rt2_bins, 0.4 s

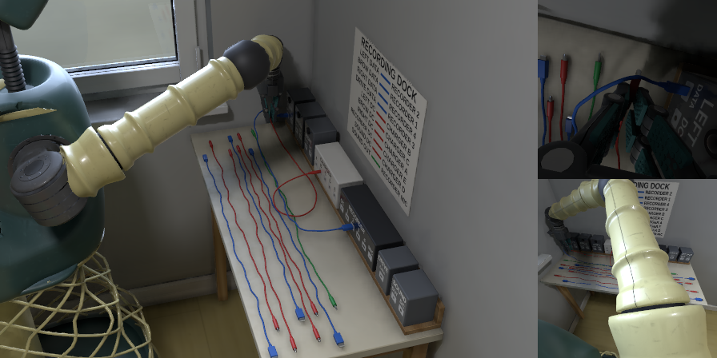R 785 273 839, 0 0 -100, 98 -20 0, 8. Base. Camera 76 -1419 1904, 31 75 -59, 92 -38 0

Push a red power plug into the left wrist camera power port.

0 126 128 128 128 130 71 254 128 128 128
